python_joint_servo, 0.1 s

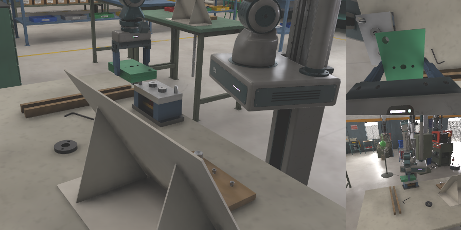R joints 7 25 10 122 -8 33 -102, 478 13 973, 0 0 -100, 93 36 0, 90. Torso joints 591. Base. Camera 620 1087 1294, -23 -89 -40, -97 24 3
arm.servo_j([0.120, 0.443, 0.179, 2.130, -0.145, 0.575, -1.778])
arm.gripper.move(0.090)
torso.move(0.591)
base.move(0.000, 0.000, 0.000)

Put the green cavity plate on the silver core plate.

arm.servo_j([0.103, 0.352, 0.192, 2.295, -0.140, 0.506, -1.742])
arm.gripper.move(0.078)
